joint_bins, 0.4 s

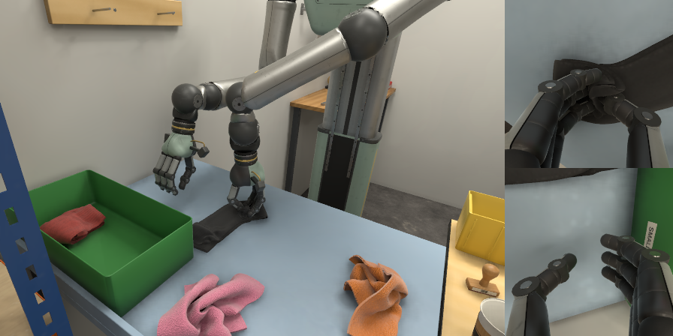R joints 3 0 6 93 -7 -81 1, 539 -265 86, 24 0 -97, 97 0 24, 30, tips 0 -24 145, 23 23 147, 0 23 147, -23 23 147. L joints 60 -18 -115 42 -65 -5 -63, 433 -93 28, -8 6 -99, 79 -60 -10, 6, tips 0 17 144, 23 5 144, 0 -7 148, -23 3 145. Torso joints 940. Base. Camera 1044 293 506, -76 -48 -44, -55 83 5

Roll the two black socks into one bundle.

128 128 128 128 128 128 128 60 128 128 128 128 128 128 128 128 128 128 128 128 128 136 131 147 127 119 138 0 128 128 128 128 128 128 128 128 128 128 128 128 128 128 128 128
